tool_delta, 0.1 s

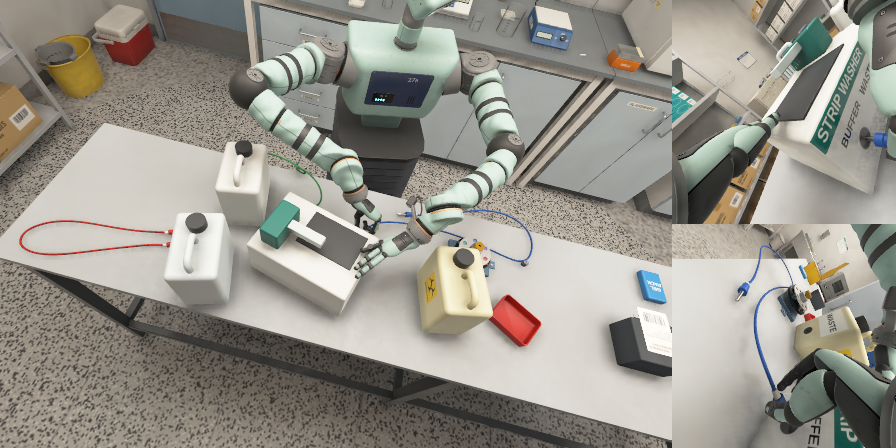R 163 799 476, -12 95 -27, 91 0 -41, 8, tips 13 25 104, 12 55 105, 5 36 62. L 192 753 362, -17 98 -12, 82 21 54, 25, tips 47 -87 62, 21 -119 82, 3 -129 85. Base. Camera 853, 9 85 52, 99 -11 0

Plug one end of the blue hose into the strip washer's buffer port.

R499501501500500500501t500500500i500499500m500500500 L496503507496501498485t499500500i498504504m494512511 B500500500
